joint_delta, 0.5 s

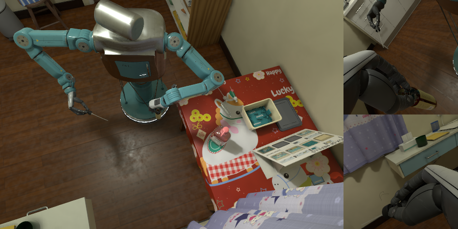R joints 27 98 -73 133 -78 -35 -144, 398 -284 845, 38 82 -43, 91 -42 0, 4, tips 16 35 124, 22 54 126, 4 55 125. L joints 67 52 -53 125 91 -79 -25, 400 147 882, 0 8 -100, 0 100 8, 11, tips 15 -31 124, 21 -56 126, 4 -58 125. Torso joints 209. Base. Camera 912 198 2061, -38 3 -93, 0 100 3

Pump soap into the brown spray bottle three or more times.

R500500500499500500500496t499514495i499493497m501493496 L500499500499500500500489t501492498i500505498m500501500 B415611617
